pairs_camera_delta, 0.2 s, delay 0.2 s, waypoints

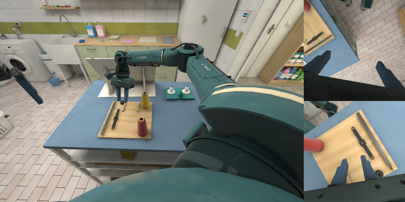R -159 -7 587, -11 93 35, -94 -22 27, 32. L -348 22 260, 0 74 67, -72 46 -52, 110. Base. Head -44 42. Camera 508, 0 -74 -67

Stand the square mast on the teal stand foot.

R: position x=-90 y=+84 z=-12 rotation rx=-5.9 ry=-15.0 rz=-11.6 | L: position x=+0 y=+0 z=+0 rotation rx=+0.0 ry=+0.1 rz=+0.0 | base forward=+0 left=+0 turn_left=+0.0
